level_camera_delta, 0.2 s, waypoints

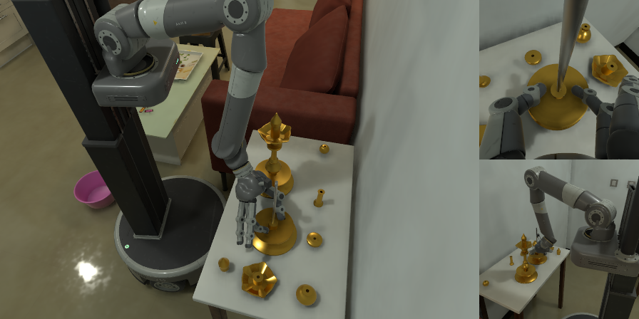R 68 880 523, 46 72 -53, -75 -2 -67, 47, tips 0 -37 176, 30 116 164, 0 34 177, -30 114 166. Base. Camera 1672, -3 74 67, 100 4 0

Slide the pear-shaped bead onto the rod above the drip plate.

R499497502500500500499t500501500i500508493m500499501r500510492 B500500500
